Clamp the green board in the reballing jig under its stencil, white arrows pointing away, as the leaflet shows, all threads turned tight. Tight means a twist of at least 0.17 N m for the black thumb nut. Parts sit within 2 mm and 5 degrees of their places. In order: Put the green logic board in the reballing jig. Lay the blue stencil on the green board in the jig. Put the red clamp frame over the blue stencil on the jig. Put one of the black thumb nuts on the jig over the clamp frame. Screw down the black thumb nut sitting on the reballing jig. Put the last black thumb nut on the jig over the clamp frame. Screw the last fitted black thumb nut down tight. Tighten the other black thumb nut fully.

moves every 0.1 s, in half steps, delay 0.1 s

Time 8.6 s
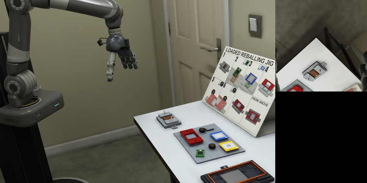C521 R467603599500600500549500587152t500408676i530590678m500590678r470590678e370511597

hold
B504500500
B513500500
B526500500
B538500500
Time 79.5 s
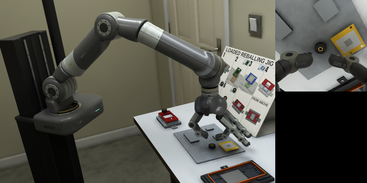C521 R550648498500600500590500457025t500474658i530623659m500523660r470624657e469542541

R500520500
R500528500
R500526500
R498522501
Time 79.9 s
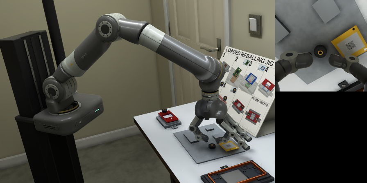C521 R550652498500600500590500457025t500474658i530623659m500523660r470624657e470543541

R500520500
R500514500
hold
hold
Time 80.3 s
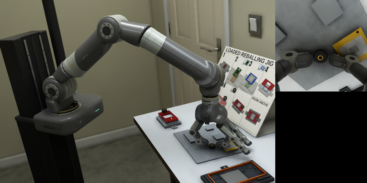C521 R550656498500600500590500457025t500474658i530623659m500523660r470624657e471545540

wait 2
Rt500505500i500502498m500495500
hold
R502500499t500505500m500495500
Rt500504500m500495500
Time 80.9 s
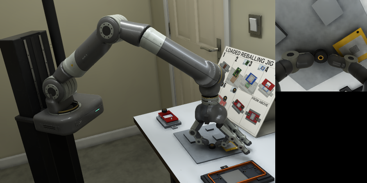C521 R550656498500600500590500457019t500477658i530622659m500520660r470624657e471544540

Rt500499499m500498499
Rt500500499i500499500m500497498r500496504
Ri500498502r500493506
Rt500502499i500497502m500496499r500493506
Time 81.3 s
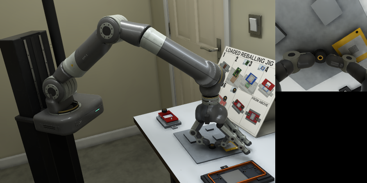C521 R550656498500600500590500457017t500478658i530620661m500518660r470623659e471545540

Ri500499501m500497499
Rr500496503
Ri500501499
Rr500497502
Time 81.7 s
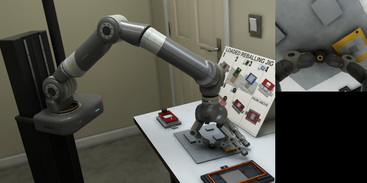C521 R550656498500600500590500457016t500478658i530617664m500517660r470616664e471545540

R500496500r500497502
R500488500i500498501r500497502
R498478501500496500500i500497502r500497502
R496462504500486500500i500496503r500497502
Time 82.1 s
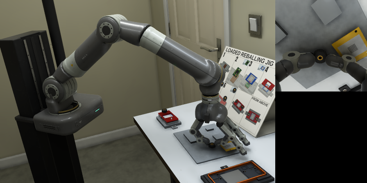C521 R550654498500600500590500457016t500478658i530615665m500517660r470613666e471544540

R491450513500468500500i500496503
R482446531500438500500
R473456545500412500500
R465470560500396500500
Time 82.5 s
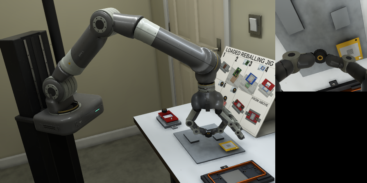C521 R547644503501600500600499491016t500478658i530611668m500517660r470611668e466538541

R460484572500390500500
R457494578499388503500
R457500578499388503500
R456500576501388502500
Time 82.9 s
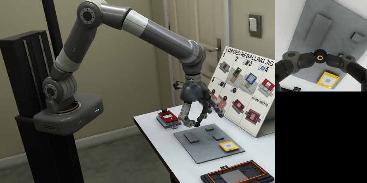C521 R538641519500600500572500569016t500478658i530611668m500517660r470611668e455528544

R454500577501388502500
R455500579500388500500
R457500578501388502500
R457500578501388502500
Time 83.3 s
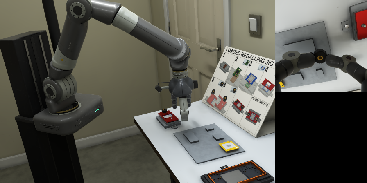C521 R528641536501600499494501600016t500478658i530611668m500517660r470611668e445521546

R460500572501388502500
R465498563501392502500e475486513
R472500550501404502500
R481500534503432501500
